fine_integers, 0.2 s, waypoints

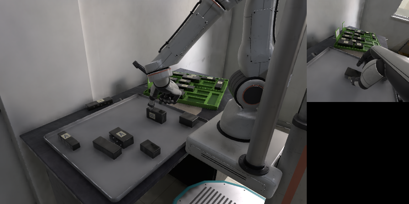R 430 85 92, 38 3 -92, 8 -100 0, 30, tips 21 31 177, 22 103 178, 9 62 105, -14 57 94, -30 55 85. Camera -193 732 573, 62 -63 -46, -71 -70 0
43000,8549,9246,-30645,-1215,-6072,3014,2098,3078,17689,2188,10287,17768,884,6156,10502,-1402,5734,9403,-3043,5548,8473

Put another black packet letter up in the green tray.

42856,8468,8707,-30709,-1378,-5971,3237,2098,2880,17689,2090,10382,17866,887,6171,10439,-1401,5729,9356,-2990,5553,8404
